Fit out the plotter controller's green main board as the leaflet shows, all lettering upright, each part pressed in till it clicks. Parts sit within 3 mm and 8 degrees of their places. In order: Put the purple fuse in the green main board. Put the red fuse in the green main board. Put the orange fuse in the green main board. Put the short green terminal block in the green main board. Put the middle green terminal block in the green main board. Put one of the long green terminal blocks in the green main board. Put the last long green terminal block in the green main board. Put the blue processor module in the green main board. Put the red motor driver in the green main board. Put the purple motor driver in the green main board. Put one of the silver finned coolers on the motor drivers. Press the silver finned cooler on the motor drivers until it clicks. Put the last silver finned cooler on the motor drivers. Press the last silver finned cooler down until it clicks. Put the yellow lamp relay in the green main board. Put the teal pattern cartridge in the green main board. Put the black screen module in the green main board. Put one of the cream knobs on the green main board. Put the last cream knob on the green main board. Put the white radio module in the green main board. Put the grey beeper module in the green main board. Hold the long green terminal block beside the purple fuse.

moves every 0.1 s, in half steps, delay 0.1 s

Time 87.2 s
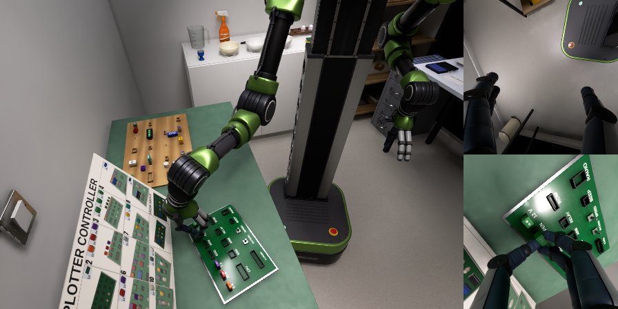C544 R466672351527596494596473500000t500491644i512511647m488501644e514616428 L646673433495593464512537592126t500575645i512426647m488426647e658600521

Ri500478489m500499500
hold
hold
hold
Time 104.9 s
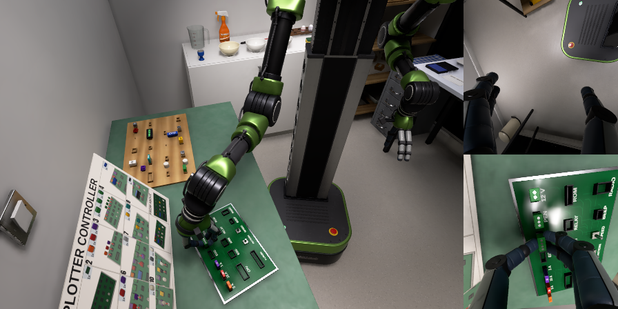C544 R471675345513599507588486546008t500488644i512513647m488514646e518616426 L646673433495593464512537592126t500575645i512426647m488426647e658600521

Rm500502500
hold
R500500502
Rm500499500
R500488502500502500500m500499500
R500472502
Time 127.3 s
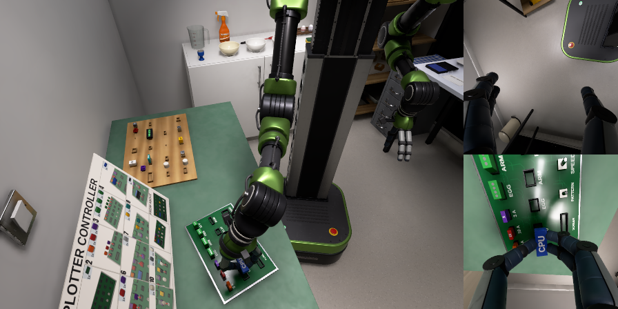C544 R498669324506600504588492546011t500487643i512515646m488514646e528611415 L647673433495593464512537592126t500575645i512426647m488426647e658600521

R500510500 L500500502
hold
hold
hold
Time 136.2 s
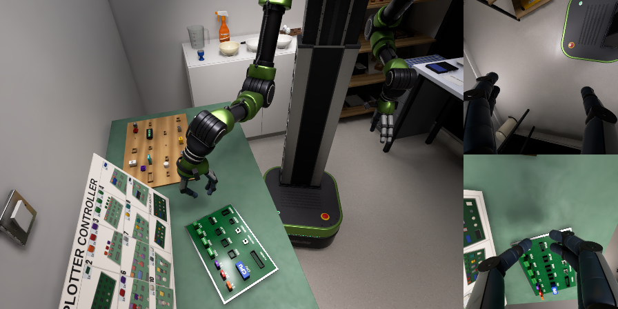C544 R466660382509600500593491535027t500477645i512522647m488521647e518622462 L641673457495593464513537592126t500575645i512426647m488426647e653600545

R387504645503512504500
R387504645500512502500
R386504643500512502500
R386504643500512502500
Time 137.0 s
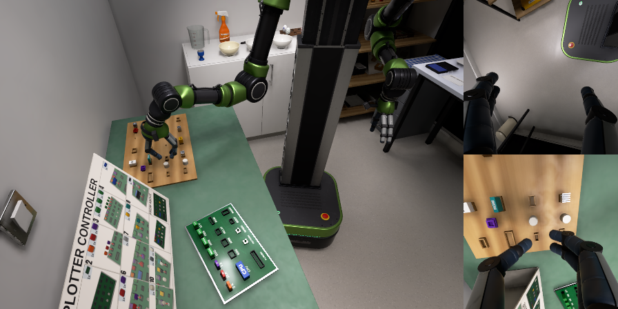C544 R428662427508600499597493521027t500477645i512522647m488522647e511624478 L641673457495593464513537592126t500575645i512426647m488426647e653600545

R386504643501514504500
R387504645500516502500
R387504645498518502500
R386506643498522502500
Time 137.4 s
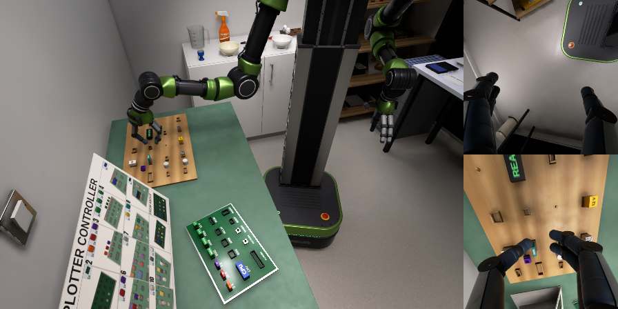C544 R409663450507600499599494514027t500477645i512522647m488522647e503622482 L641673457495593464513537592126t500575645i512426647m488426647e653600545

R390508641497524505500
R398512631499524504500
R411516616501522504500
R434526587505516503500
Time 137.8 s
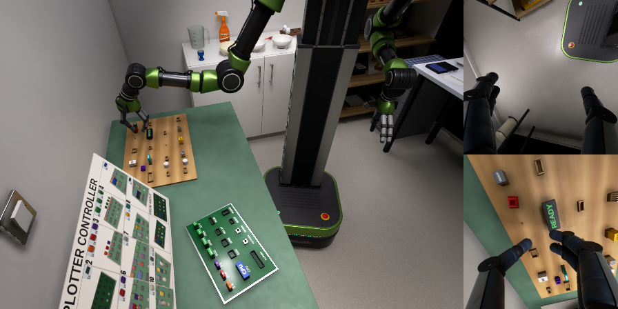C544 R391664472506600497600495501027t500477645i512522647m488522647e491617487 L641673457495593464513537592126t500575645i512426647m488426647e653600545

R457534558507510503500
R477532529507504503500
R490524512505502503500
hold
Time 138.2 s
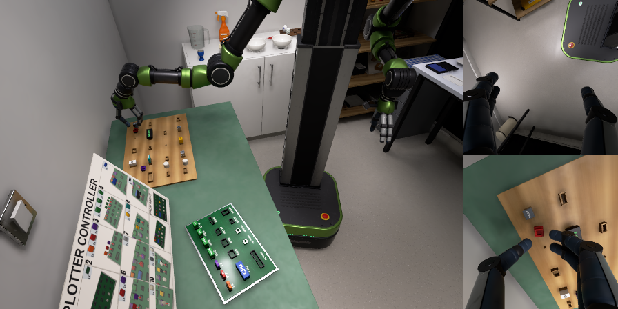C544 R382669484505600499600495494027t500477645i512522647m488522647e483613490 L641673457495593464513537592126t500575645i512426647m488426647e653600545

hold
hold
R502500500
hold
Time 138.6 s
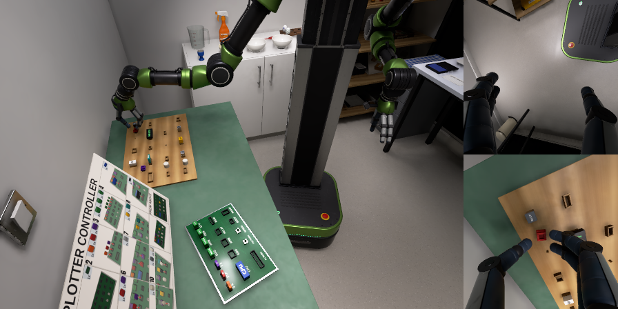C544 R381671485504600500600496494027t500477645i512522647m488522647e483613490 L641673457495593464513537592126t500575645i512426647m488426647e653600545

hold
hold
hold
R504498497
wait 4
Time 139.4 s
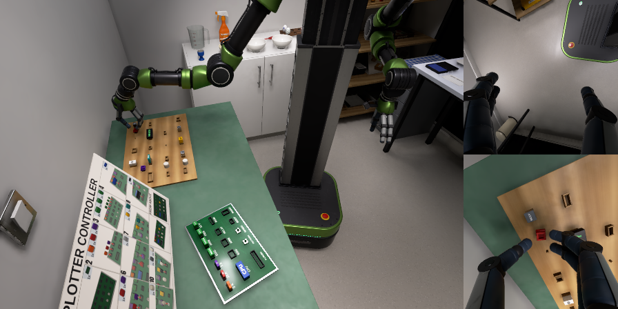C544 R381671484504600500600496494027t500477645i512522647m488522647e483613490 L641673457495593464513537592126t500575645i512426647m488426647e653600545

R504508497
R505518497
R505526497
R504528499
R504522499
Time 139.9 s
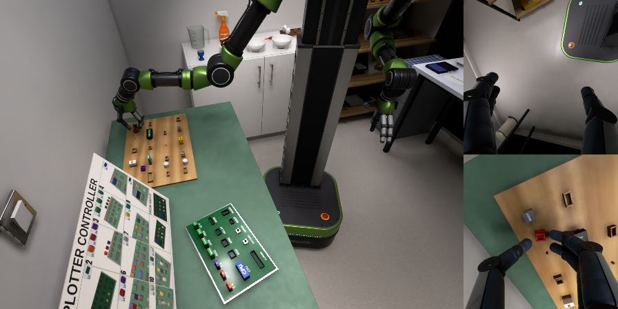C544 R382673484504600500600496494027t500477645i512522647m488522647e484613489 L641673457495593464513537592126t500575645i512426647m488426647e653600545

R502516500
R502508500
hold
hold
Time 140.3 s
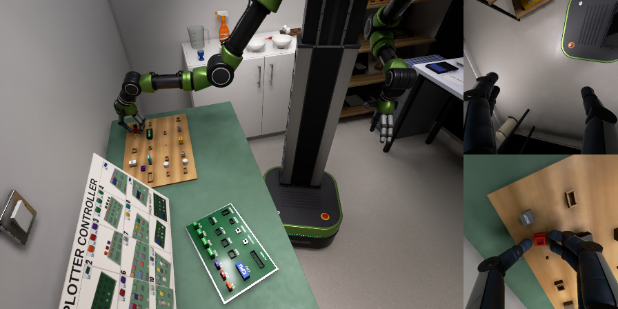C544 R382677484504600500600496494027t500477645i512522647m488522647e483613489 L641673457495593464513537592126t500575645i512426647m488426647e653600545

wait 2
R502500502t500505500i500495500m500495500
hold
Rt500505500i500495500m500495500
Rt500505500i500494500m500495500
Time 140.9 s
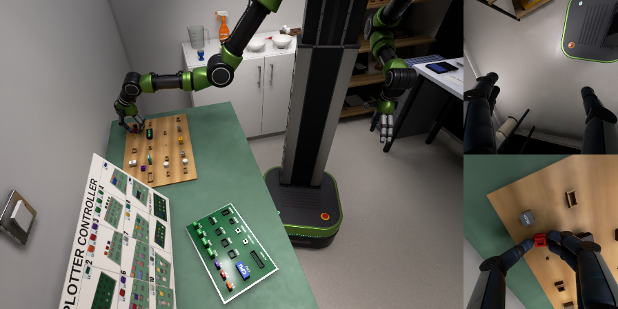C544 R382677484504600500600496494021t500481645i512519647m488519647e483613489 L641673457495593464513537592126t500575645i512426647m488426647e653600545

Rt500505500i500495500m500495500
Rt500502500i500494500m500495500
Rt500503499i500497499m500498499
Rt500509496i500493497m500494497
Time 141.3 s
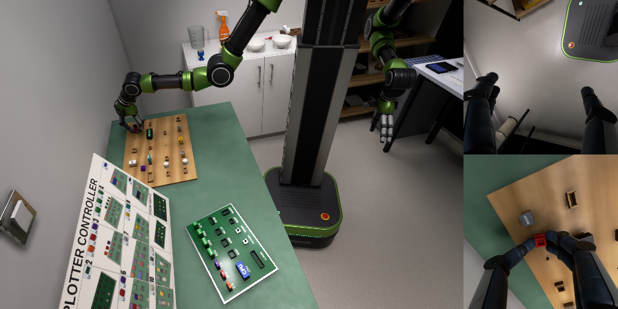C544 R382677484504600500600496494014t500484646i512515647m488515647e483613489 L641673457495593464513537592126t500575645i512426647m488426647e653600545

Rt500515493i500490495m500491495
Rt500515493i500489495m500490496
Rt500512495i500486494
Rt500509496i500484494m500496499
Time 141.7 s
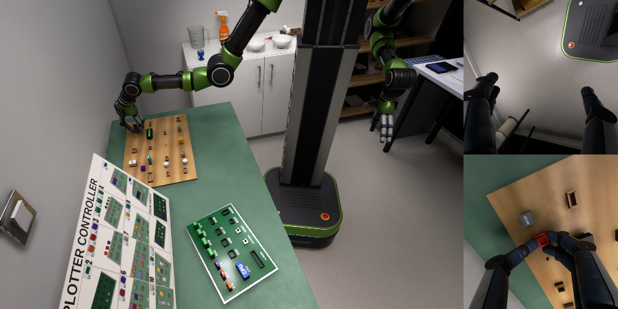C544 R382677484504600500600496494006t500489643i512515647m488509644e483613489 L641673457495593464513537592126t500575645i512426647m488426647e653600545

R502490500
R502474500
R502448500
R501422496
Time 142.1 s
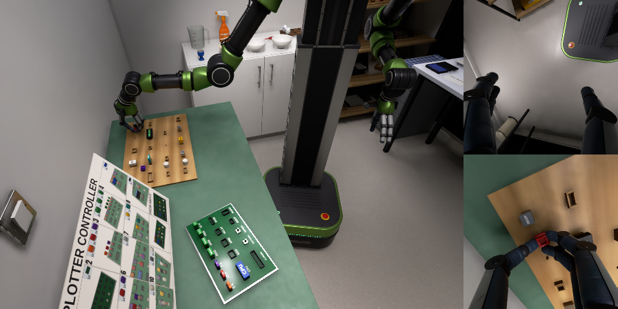C544 R382676484504600500600496494006t500488643i512516647m488508644e484613489 L641673457495593464513537592126t500575645i512426647m488426647e653600545

R504394489
R507370476
R510358467
R511360465
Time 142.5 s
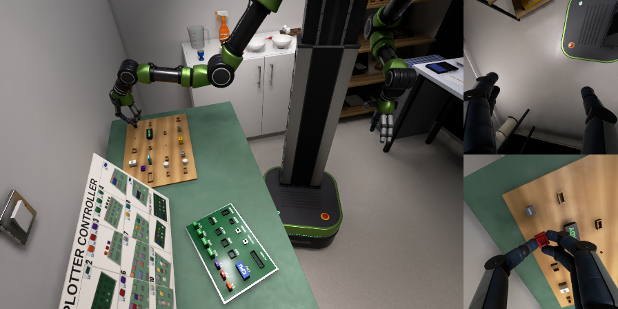C544 R382661482503600500600497494006t500488643i512516647m488508644e484613489 L641673457495593464513537592126t500575645i512426647m488426647e653600545

R511380465t500510497i500483493
R511406463
R510438469
R506464480
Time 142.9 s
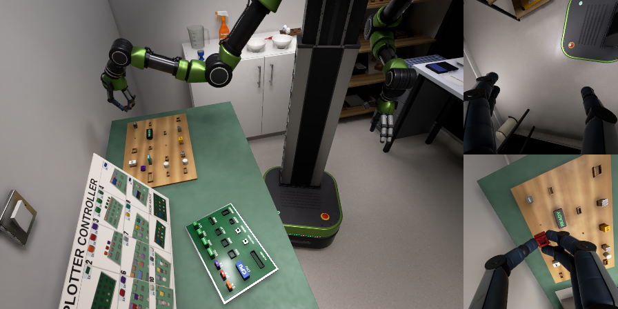C544 R384642477503600500600497494006t500488644i512515647m488507644e481612486 L641673457495593464513537592126t500575645i512426647m488426647e653600545

hold
Rm500498500
hold
R502498500
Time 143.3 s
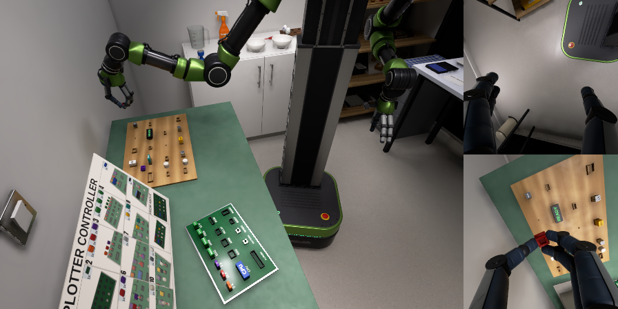C544 R384637474503600500600497494006t500488644i512515647m488508644e480611485 L641673457495593464513537592126t500575645i512426647m488426647e653600545

hold
R502506500e500508500 L502508500e502508500
R502520500e500522500 L502522500e502522500
R502540500e500538500 L502542500e502540500
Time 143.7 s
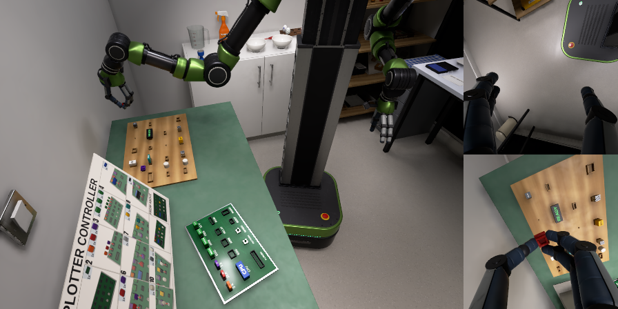C544 R384638474504600500600496494006t500488644i512515647m488508645e480611485 L641673457495593464513537592126t500575645i512426647m488426647e653600545

R502556500e502552500 L502558500e502550500
R502564500e502556502 L502566500e502556498
R502560500i500482492e502556500 L502562500e502556500
R502558502e502556500 L502560500e500556500
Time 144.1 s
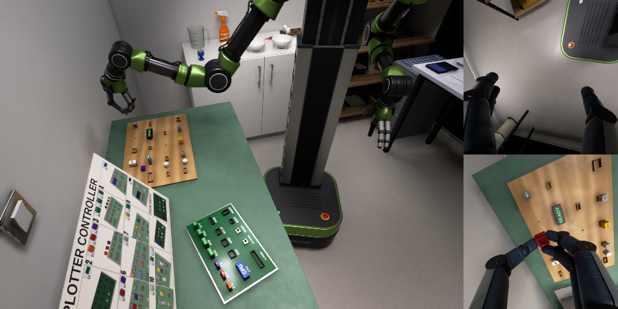C544 R384646474504600500600496494006t500488644i512515647m488508645e480618485 L641681457495593464513537592126t500575645i512426647m488426647e653607545

R502552502e500556500 L502554502e500554500
R502554502e500556500 L502556502e500556500
R502552500e498556500 L502554502e502556500
R502550500e498556500 L502552500e502556500
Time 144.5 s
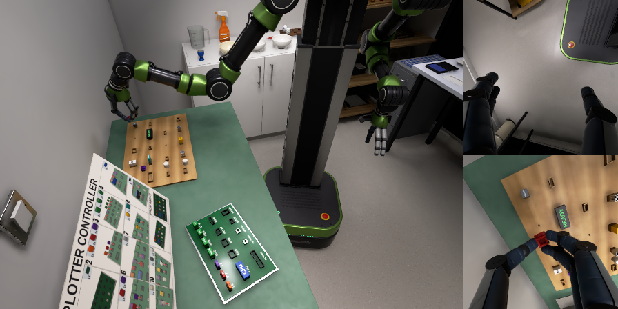C544 R384655474504600500600496494006t500488644i512515647m488508645e481627485 L641691457495593464513537592126t500575645i512426647m488426647e653616545

R502542500e496554499 L502542500e502554502
R502526500e496538499 L502528500e502538502
hold
hold
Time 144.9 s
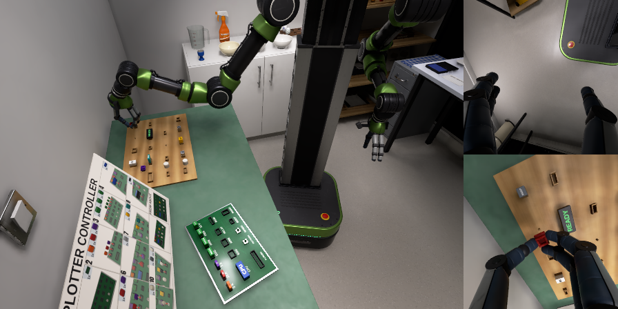C544 R384662474504600500600496494006t500488644i512515647m488508645e480635485 L641698457495593464513537592126t500575645i512426647m488426647e653624545

hold
hold
hold
R504484497t500513494i500480491m500496498
R509470492500498500500t500523487i500472485m500488494
